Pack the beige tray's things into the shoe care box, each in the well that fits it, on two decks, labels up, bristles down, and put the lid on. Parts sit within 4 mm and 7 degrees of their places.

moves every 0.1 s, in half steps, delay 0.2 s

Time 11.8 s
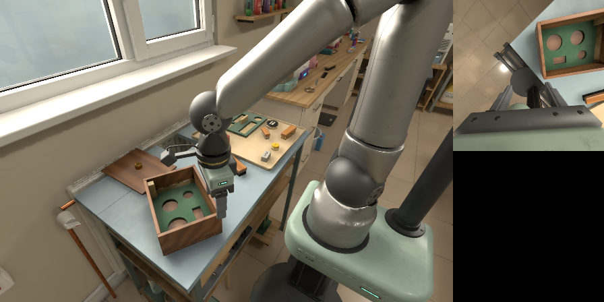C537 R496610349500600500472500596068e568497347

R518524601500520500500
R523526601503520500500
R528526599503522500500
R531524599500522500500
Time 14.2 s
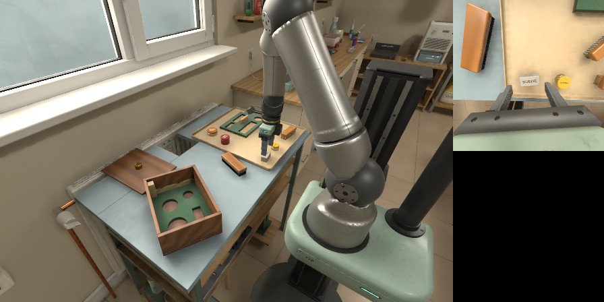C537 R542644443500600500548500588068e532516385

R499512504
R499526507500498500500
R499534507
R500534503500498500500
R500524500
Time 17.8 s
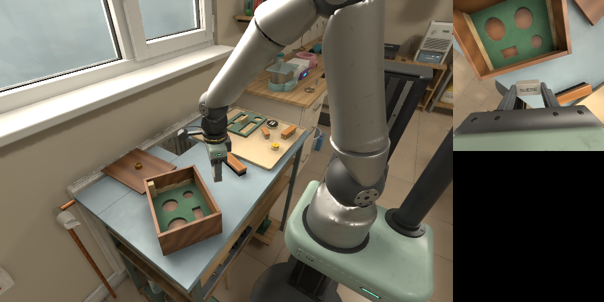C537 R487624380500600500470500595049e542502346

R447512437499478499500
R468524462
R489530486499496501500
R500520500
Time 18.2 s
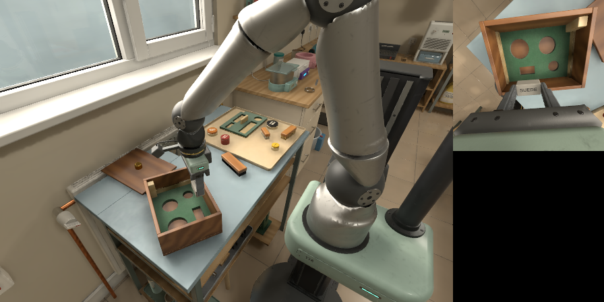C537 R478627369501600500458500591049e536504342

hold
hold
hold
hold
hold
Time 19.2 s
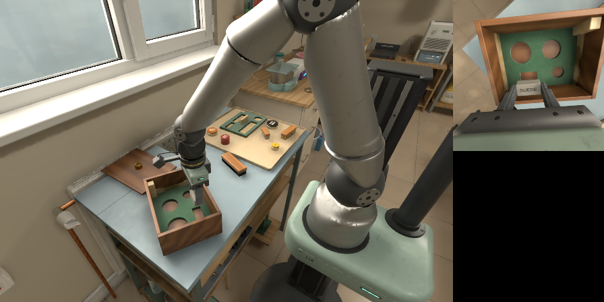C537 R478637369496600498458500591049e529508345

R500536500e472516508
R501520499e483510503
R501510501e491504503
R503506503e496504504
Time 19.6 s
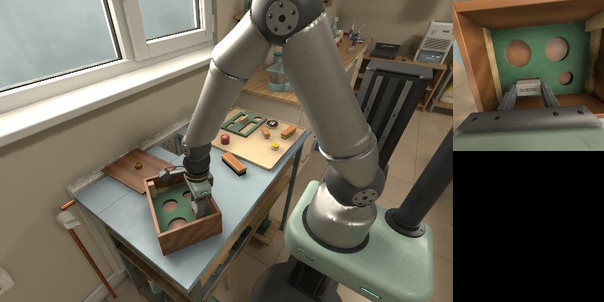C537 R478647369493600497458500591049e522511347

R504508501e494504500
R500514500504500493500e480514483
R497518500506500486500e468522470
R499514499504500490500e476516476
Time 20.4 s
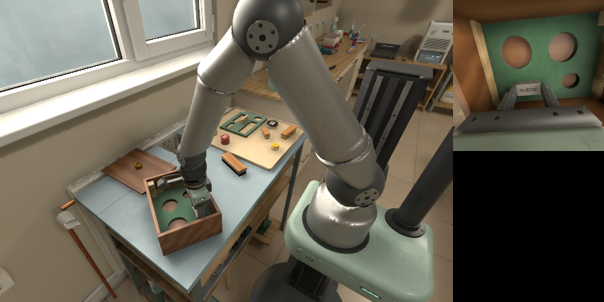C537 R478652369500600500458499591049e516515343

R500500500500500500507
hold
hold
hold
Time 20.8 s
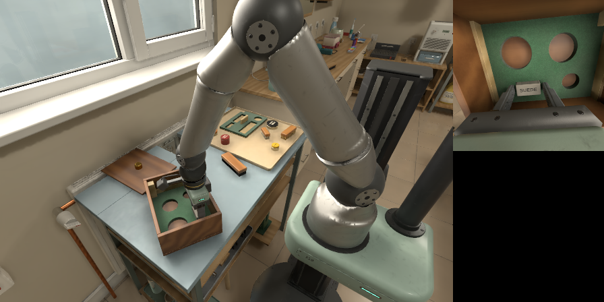C537 R478652369500600500458499591056e516515343

hold
R500478500
R500452500
R501426501
R504412507
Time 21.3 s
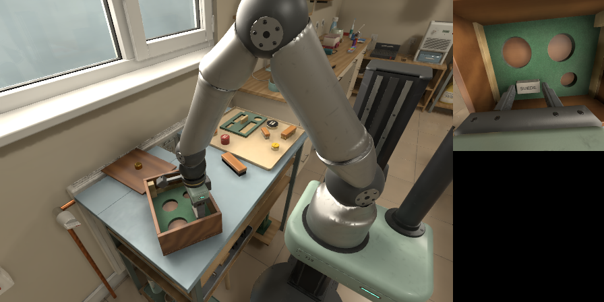C537 R478646369500600500458499591056e520512342

R520420534
R536440562499502499520
R548468582
R552490589500502500500
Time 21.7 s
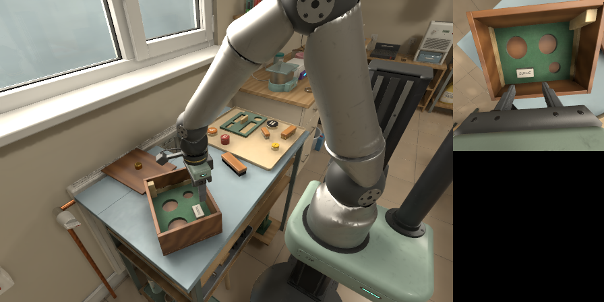C537 R482629377500600500458500591060e535505344

R552502592
R552504592501502499500
R552506592501504499500
R552508592500504500500
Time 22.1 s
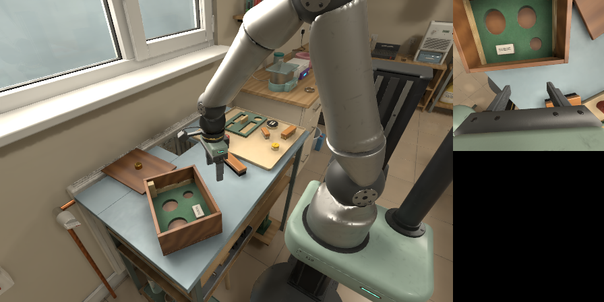C537 R494629397500600500459500591076e537504351

R553506591
R553506591500502500500
R552506592
R552508592501504499500
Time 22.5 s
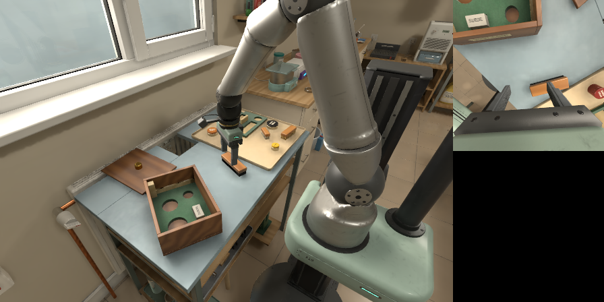C537 R506630417500600499461500592076e535506362

R553508591
R552506592
R552506592501502501500
R553506591500504500500e493530558
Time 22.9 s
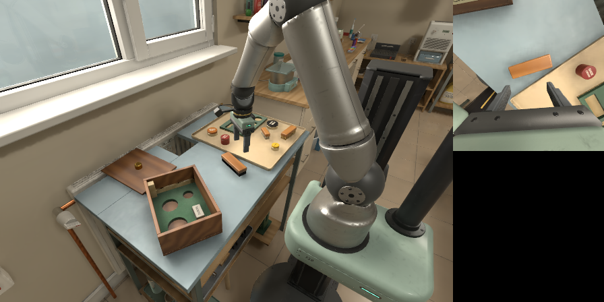C537 R518632438500600500463500593076e533511374

R553506591
R550508591501502499500
R552508592501504501500
R552506592
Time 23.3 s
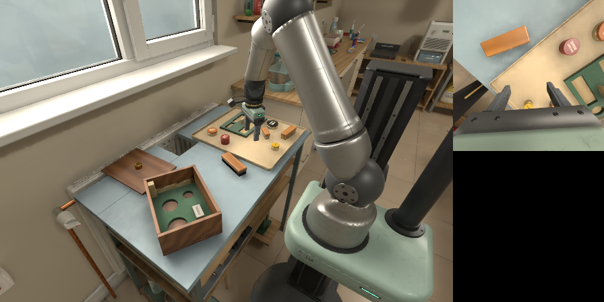C537 R531633461500600500465501594076e532518388

R553506591501502499500
R553508591501502499500
R552508592501502501500
R552506592501504501500
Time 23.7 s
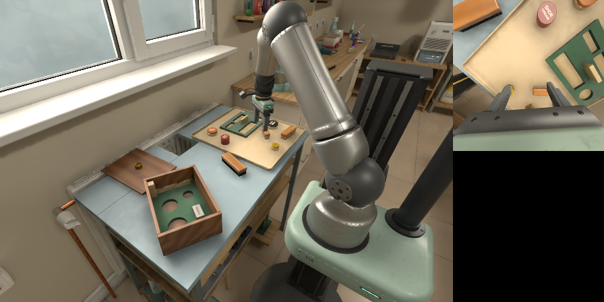C537 R541635479500600500467501594076e536527403

R552508589
R552514589500502500500
R549526584500502500500e528572562
R539538571503502500500
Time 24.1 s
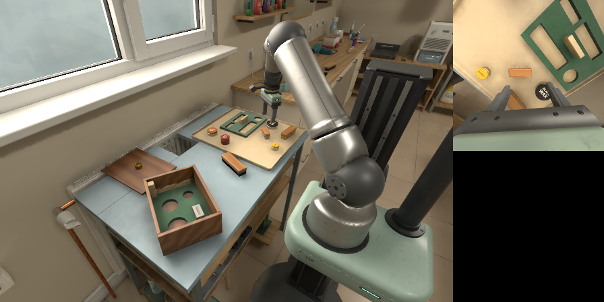C537 R553637499500600499469501595076e543540418

R522542543503502500500
R508536514
R500520503
R500506500
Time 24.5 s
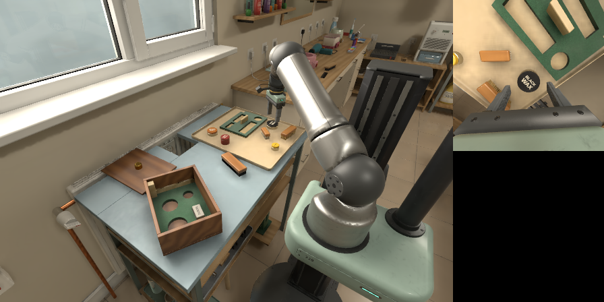C537 R558646509500600500470500595076e547551426

hold
hold
hold
hold
hold
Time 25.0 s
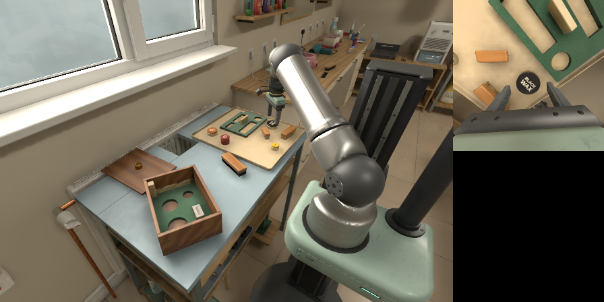C537 R559646509500600500470500595076e546552427

R500518500
R500534500
R501534499
R501522499
R500510500
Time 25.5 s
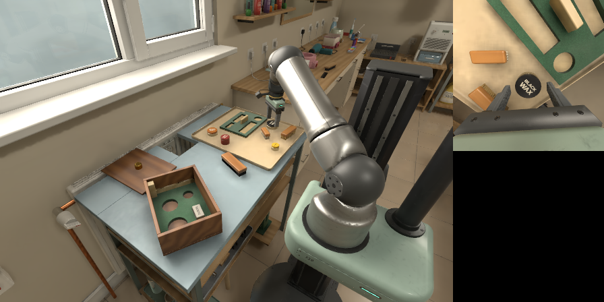C537 R559651509500600500470500595076e546554428

hold
R500500500500500500471
hold
hold
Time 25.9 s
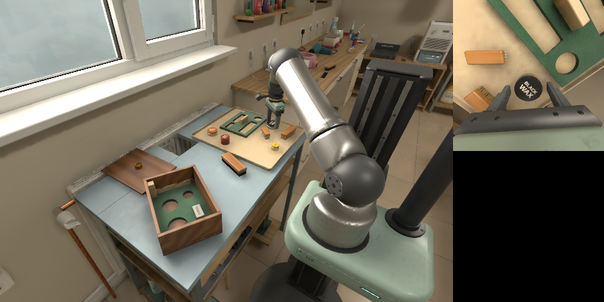C537 R559652509500600500470500595057e546555428

hold
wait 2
R499478499
R496452493
R482436470
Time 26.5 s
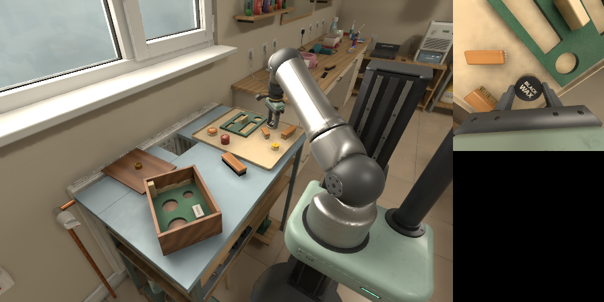C537 R558649509500600500470500595056e546554428

R465436445
R452448426
R447466415e459434433
R444480409
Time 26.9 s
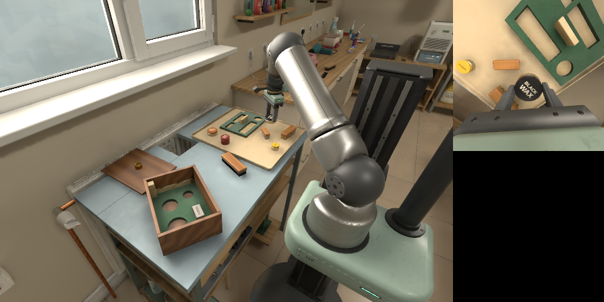C537 R552638498500600501470499595056e542539417

R441488406
R441490406
R441488406
R441488406
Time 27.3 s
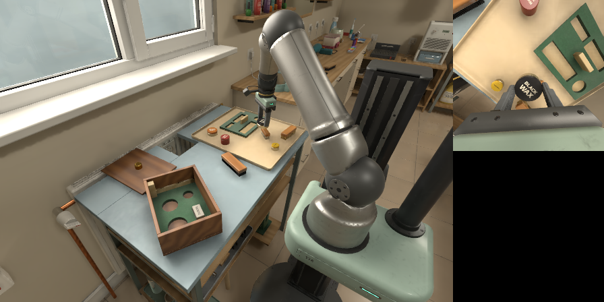C537 R539635478500600501470499595056e534526401

R443488408
R443490408
R443490408
R443488408e492472432
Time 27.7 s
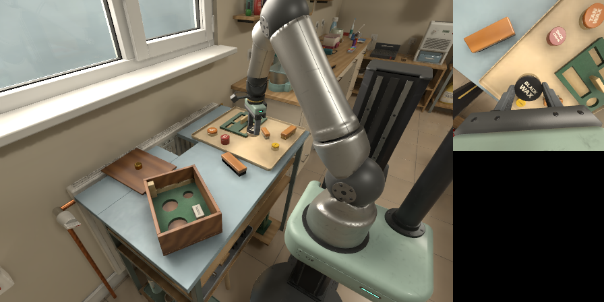C537 R526632457500600501470499595056e532517386

R443488408e495474432
R443490408e502476436
R443490408e505478439
R443488408
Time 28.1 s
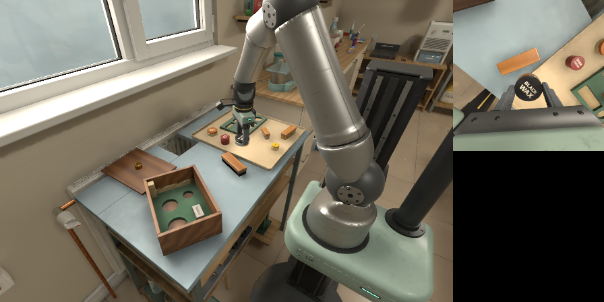C537 R513630436500600501470499595056e531511371

R443488408
R443490408
R443490408
R441488409
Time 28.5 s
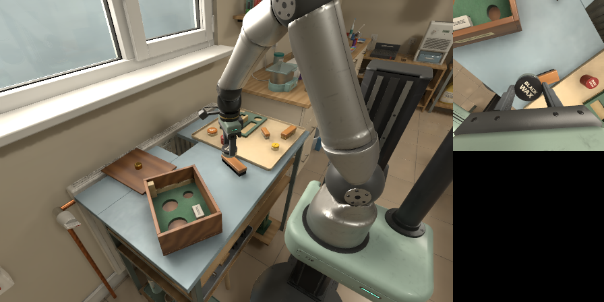C537 R500627415500600501470499595056e533507358

R443488408
R441490406
R443490408
R443488408
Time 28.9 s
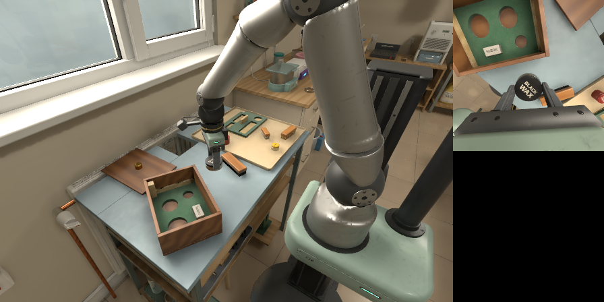C537 R487625395500600501470499595056e535505349

R443488408
R443492408
R443496408
R444506412
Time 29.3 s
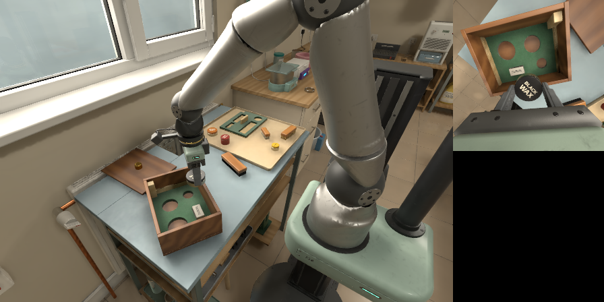C537 R474623374500600501470500595056e534505341

R451518422
R469528452
R489532483
R499522499
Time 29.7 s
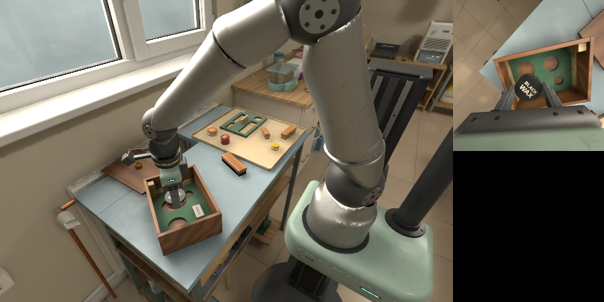C537 R464626358500600501470500595056e528508334

hold
hold
hold
hold
hold
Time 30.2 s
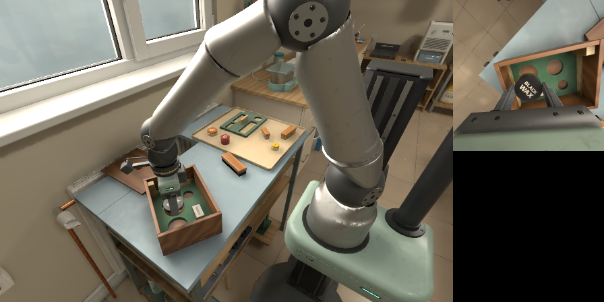C537 R464629358500600500470500595056e527509334

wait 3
R499524501499500504500
R497550500497500508500
R497566500496500510500
R500566500497500508500
R500554500
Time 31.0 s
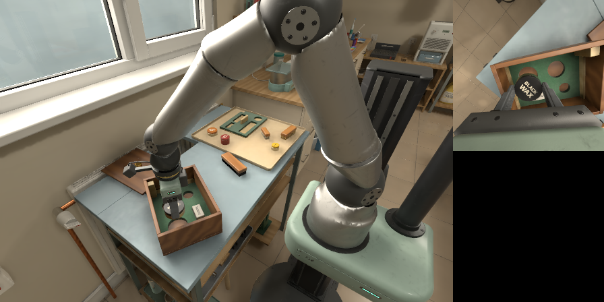C537 R463636358496600499470500595056e522512336

R500536500500500503500e476516501
R503522500
R504512501
R504508501
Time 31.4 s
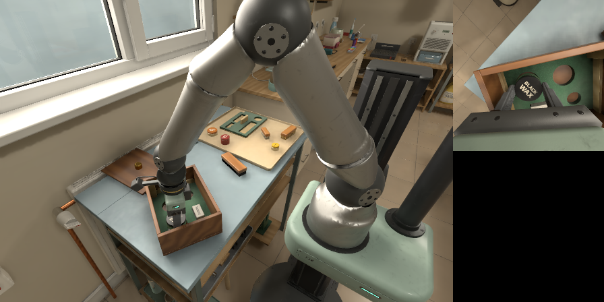C537 R464647358493600498470500595056e516516337

R504510501
R500514500503500492500
R497518500504500484500
R497512500503500489500
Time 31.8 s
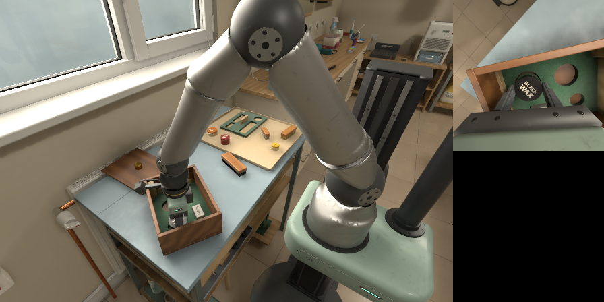C537 R464649358493600498470500595056e514517336

hold
R500500500
hold
hold
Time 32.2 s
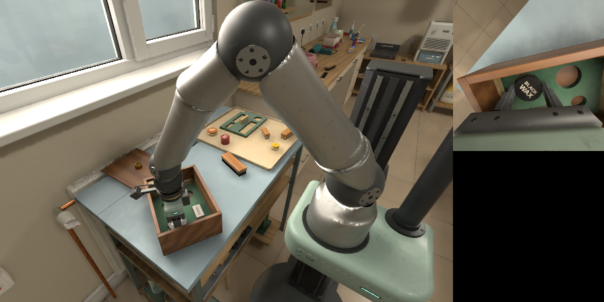C537 R464651358500600500470500595056e511520334

hold
R500500500500500500510
R500500500500500500507
hold
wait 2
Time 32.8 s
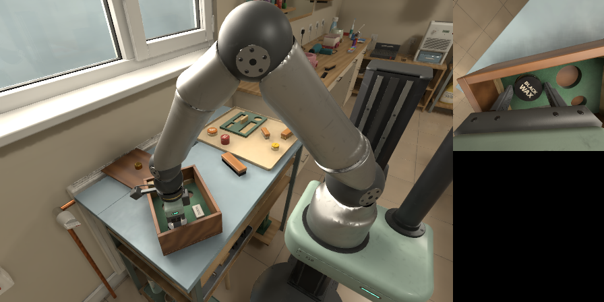C537 R464652358500600500470500595063e511520334

hold
R500478500
R500454500
R503428503
R510414510
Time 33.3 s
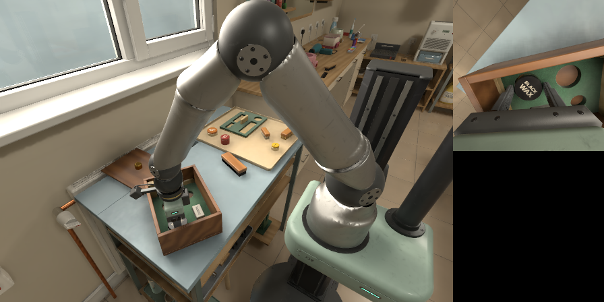C537 R464646358500600500470500595063e515517334

R530424533
R549448558501498499489
R563474572501496499500
R567492577
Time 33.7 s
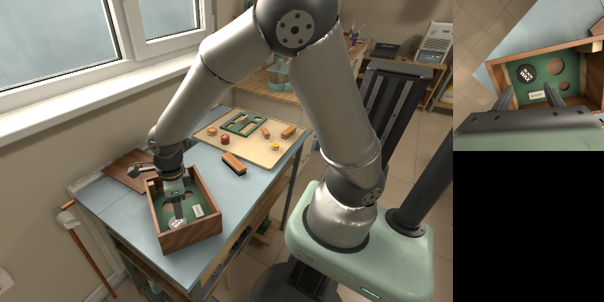C537 R470631365500600500469500595052e528508337

R569502578500498500500
R570504580500496500500
R569506578
R567508580500498500500
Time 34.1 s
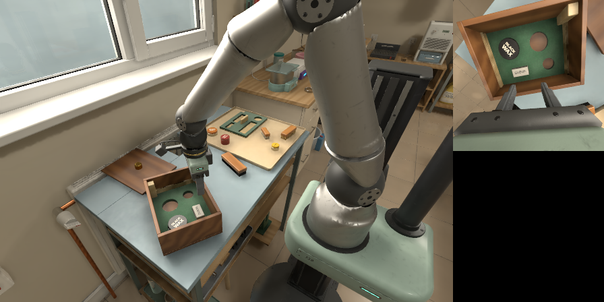C537 R483630380500600500467500595052e535505345

R569506578501498499500
R570506580501498499500
R569508578500496500500
R569508578
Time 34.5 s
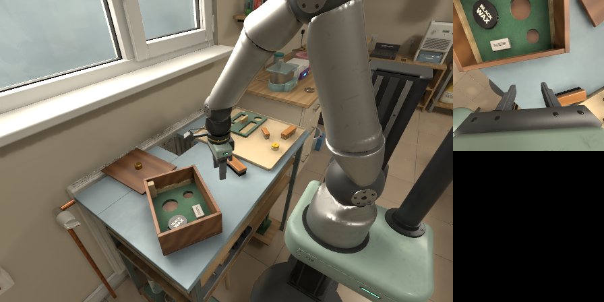C537 R499631398500600500465500594052e537504353

R569506578501498499500
R567506580501496499500e496510538
R567506580
R569506578500498500500
